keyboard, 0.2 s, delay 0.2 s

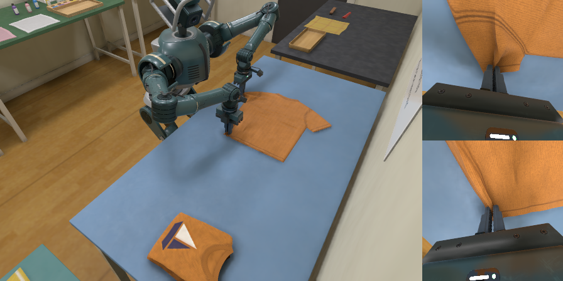R 79 829 904, 1 100 -1, 82 -1 -57, 6. L 162 829 1204, 0 100 -1, -57 -1 -82, 4. Base. Camera 1643, 0 70 71, 100 0 0

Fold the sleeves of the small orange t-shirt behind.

R> d1 r3 s1 i1 j1 z2 L> d5 r11 s4 i1 j1 x4
